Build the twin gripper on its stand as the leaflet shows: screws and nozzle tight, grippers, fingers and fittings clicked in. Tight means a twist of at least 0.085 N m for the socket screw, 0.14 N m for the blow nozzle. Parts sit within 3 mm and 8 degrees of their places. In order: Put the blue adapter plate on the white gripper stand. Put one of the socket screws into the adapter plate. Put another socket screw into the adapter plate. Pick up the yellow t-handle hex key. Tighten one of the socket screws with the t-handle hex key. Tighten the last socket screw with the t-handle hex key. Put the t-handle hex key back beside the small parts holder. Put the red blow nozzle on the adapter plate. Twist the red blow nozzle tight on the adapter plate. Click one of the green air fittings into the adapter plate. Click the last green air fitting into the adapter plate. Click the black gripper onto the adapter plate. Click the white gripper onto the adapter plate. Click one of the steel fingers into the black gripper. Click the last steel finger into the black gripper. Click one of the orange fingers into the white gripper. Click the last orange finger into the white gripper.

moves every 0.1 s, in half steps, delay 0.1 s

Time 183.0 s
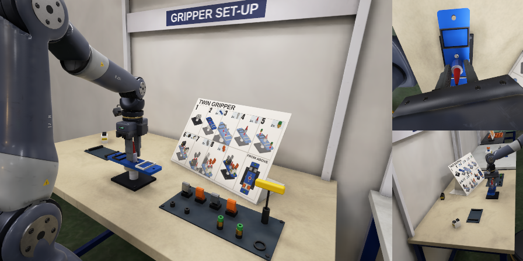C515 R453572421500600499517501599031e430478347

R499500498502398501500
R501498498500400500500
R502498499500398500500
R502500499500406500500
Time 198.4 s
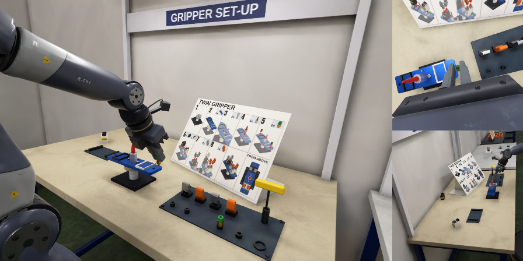C515 R475565407529585545584500446013e417477317

R492504507
hold
hold
R502506501
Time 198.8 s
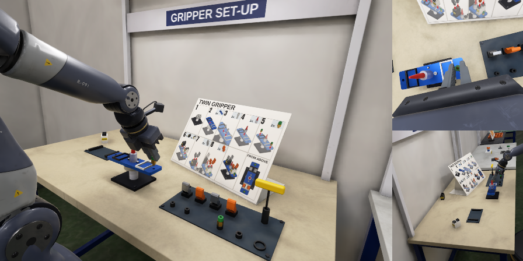C515 R472566409528584546586500448013e418477317

R502514501
R500516500
R499516498
R500514500
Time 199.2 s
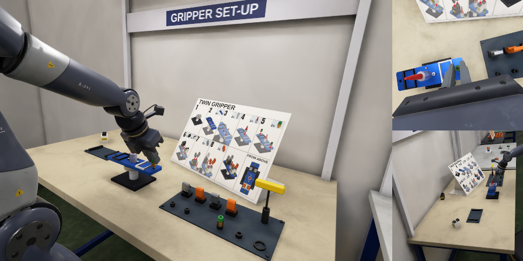C515 R472569409528584546586500448013e419477319

R502514499
hold
hold
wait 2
R500500500500500500510
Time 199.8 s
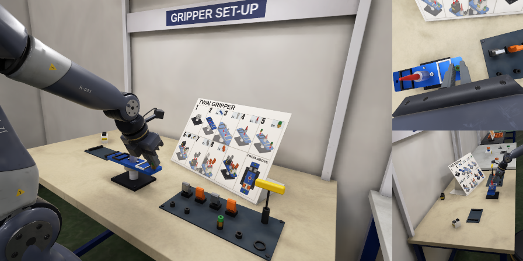C515 R473571409528584546586500448013e419477320

R500498500500500500507
hold
hold
R502498499
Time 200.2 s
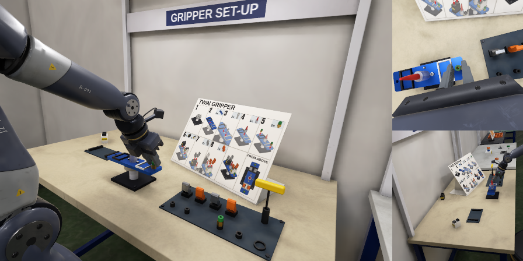C515 R472571409528584546586500448020e419477320

R502492501
R503484503
R503480503
R502482501
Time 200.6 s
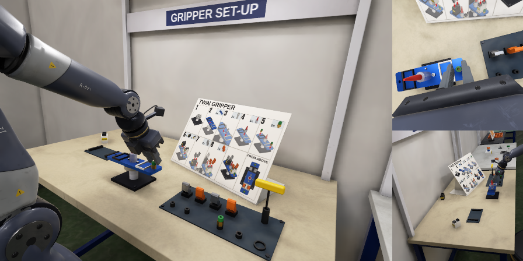C515 R473568409528584546586500448020e419477319

R502490499
hold
hold
R500498500500500500480
hold
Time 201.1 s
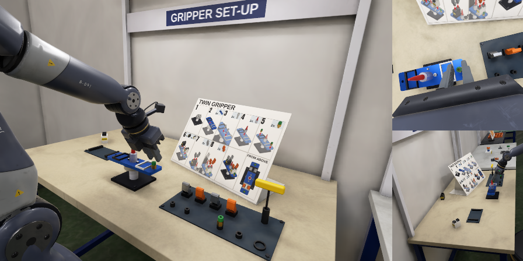C515 R473566409528584546586500448019e418477318

hold
hold
hold
hold
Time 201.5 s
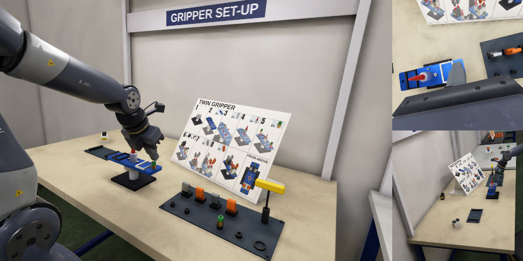C515 R473566409528584546586500448000e418477318

R502502499
R502506499
R500512500
R500514500
R500514500
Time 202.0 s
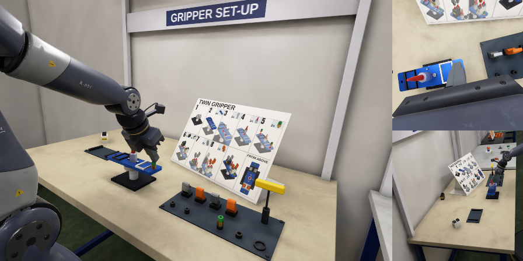C515 R473568410528584546586500448000e419477319

R500520500
R499524498
hold
hold
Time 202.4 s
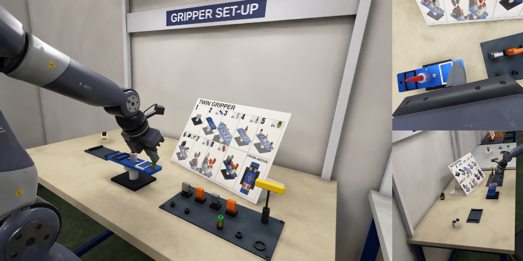C515 R473568410529583548586500448000e419477319

hold
R500514500
R500506500
R502496499
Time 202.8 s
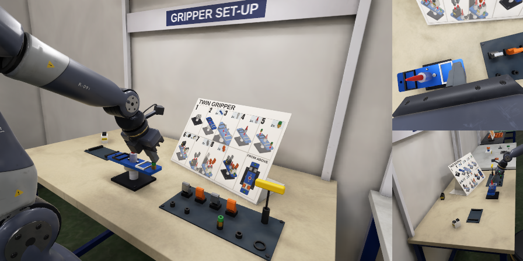C515 R473568409528583547586500448000e419477319

R502490499499500502520
R500490500
hold
hold
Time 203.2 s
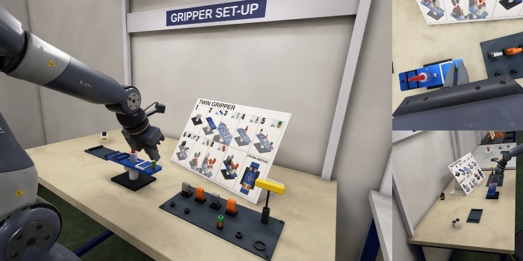C515 R473567409527584546585501448011e418477318

R502502499
R501508498
R499516496
R499520496
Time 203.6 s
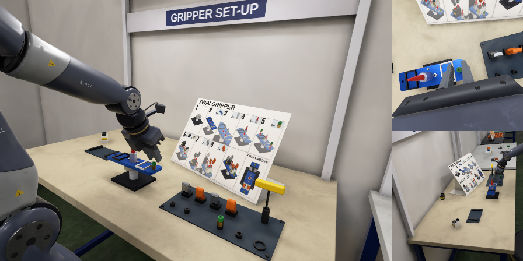C515 R473567409527584546586501448020e418477319

R499520496
R499512498
hold
hold
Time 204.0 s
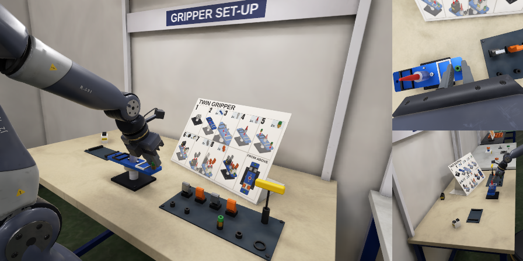C515 R473571409527584546585501448020e419477320

R499500498500500500480
hold
hold
hold
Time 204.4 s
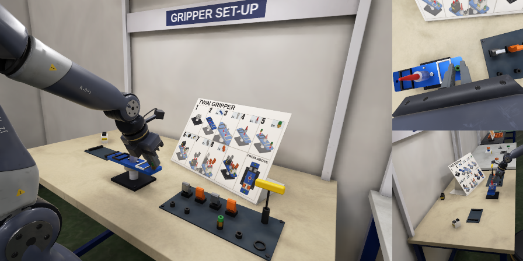C515 R473571409527584546585501448013e419477320

hold
hold
R502496499
R502494499
hold
R502492499
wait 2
R502494499
R502496499501500498510
R502498499501500498507
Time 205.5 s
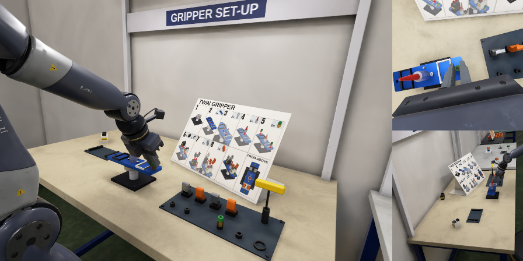C515 R473571409528584546585500448016e419477320

hold
hold
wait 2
R500500500
R500496500
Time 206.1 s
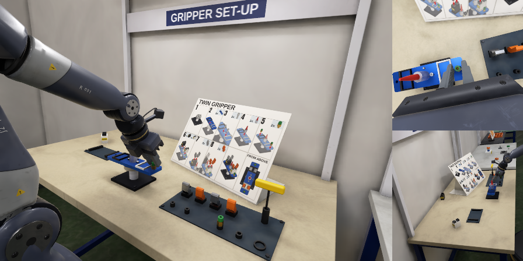C515 R473571409528584546585500448020e419477320

R503482495499502502500
R511466486499508502508
R534468467497522505500
R555478444493538506500
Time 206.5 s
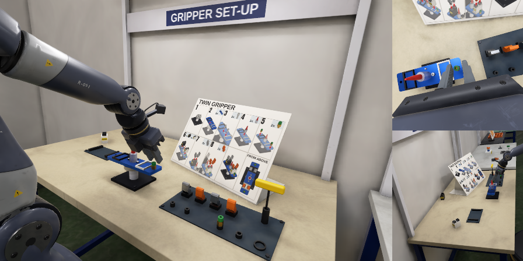C515 R475566407529585544583501444027e418477318

R570490427492548507500
R582498416493556504500
R586506410494558502500
R585512413496556499500
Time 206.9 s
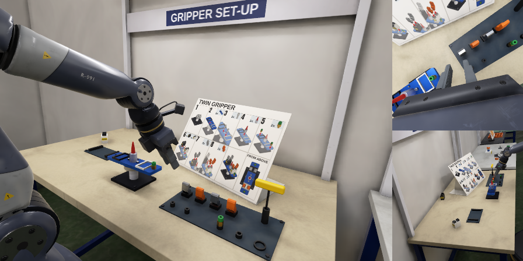C515 R490564391538588528558501418028e415477318

R585522413497558497500
R581532414498558492500
R573546420499556490500
R563550431501552489500
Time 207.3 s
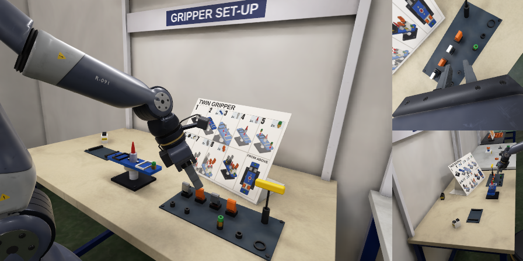C515 R508570372549587509519499402028e418476324

R549546448501540489500
R533538463502526491500
R516520483501512496500
R505506494
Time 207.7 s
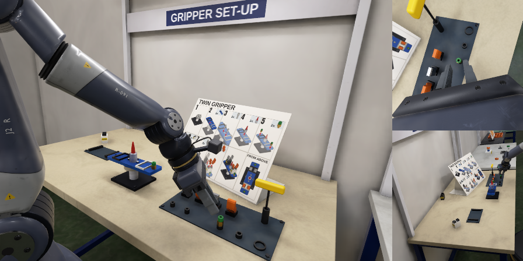C515 R517579362554584497493501400028e428476331

hold
hold
hold
R512514499
R522528498
